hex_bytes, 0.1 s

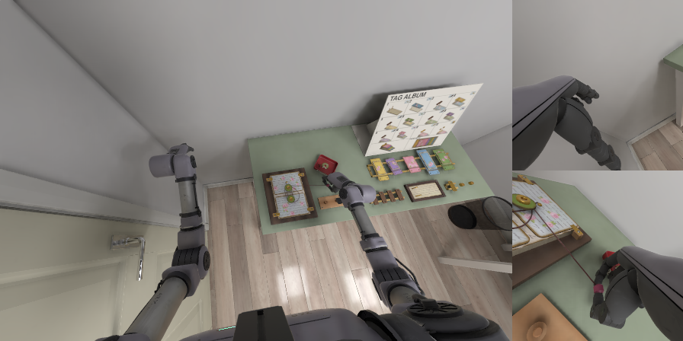R 379 878 255, -1 100 0, -38 0 93, 2, tips 14 34 107, 22 56 109, 5 45 63, -12 43 55, -28 40 51. L -301 710 323, 0 100 0, 15 0 -99, 96, tips 15 12 123, 26 -105 124, 5 -106 125, -16 -106 122, -40 -102 103. Base. Camera 905, 0 93 36, 100 0 0

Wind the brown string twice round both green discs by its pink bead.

7887C68537FC81385EFFB800800800800800800800800800800800800800800800800800800800800800000800800800800800800800800800800800800800800800800800800
